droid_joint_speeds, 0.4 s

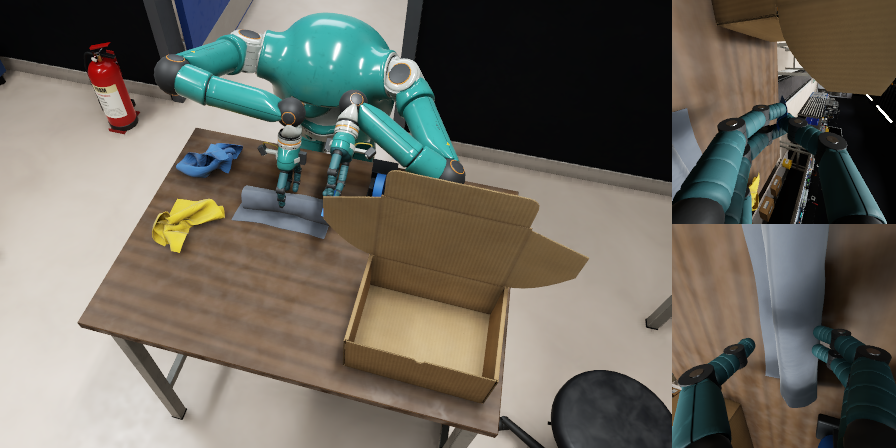R joints 138 47 -88 115 -88 81 98, 461 -2 71, 31 -1 -95, -95 0 -31, 64, tips 0 -41 146, 12 40 147, -12 40 147. L joints 93 55 -35 144 -151 115 69, 524 137 193, 93 0 -38, 38 -6 92, 0, tips 0 2 145, 12 -6 147, -12 -2 146. Torso joints 352. Base. Camera 1329 351 1184, -58 -14 -80, -25 97 1

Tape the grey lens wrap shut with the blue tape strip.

[0.03, 0.00, -0.01, 0.09, -0.11, 0.01, 0.11, 0.49, 0.000, 0.000, 0.000, 0.000, 0.000, 0.000, 0.000, 0.000, 0.000, 0.00, 0.00, 0.00, 0.00, 0.00, 0.00, 0.00, 1.00, 0.000, 0.000, 0.000, 0.000, 0.000, 0.000, 0.000, 0.000, 0.000, 0.000, 0.000, 0.000, 0.000]
